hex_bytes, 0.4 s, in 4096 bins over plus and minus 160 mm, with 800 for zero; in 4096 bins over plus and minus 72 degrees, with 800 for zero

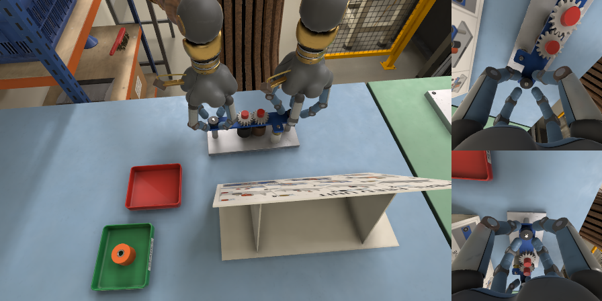R -51 530 428, 1 100 0, 61 -1 79, 39, tips 0 -30 178, 30 0 179, 0 29 178, -30 0 179. L 169 529 450, 1 100 0, -97 1 24, 39, tips 0 29 179, 29 0 178, 0 -29 179, -29 0 178. Base. Camera 630, -3 85 52, 100 3 0

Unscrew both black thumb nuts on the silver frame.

7FC7FB7F67FE805CDCCD28008008008008008008008008008008008007FF80280580B807CDFCCC800800800800800800800800800800800800800800800
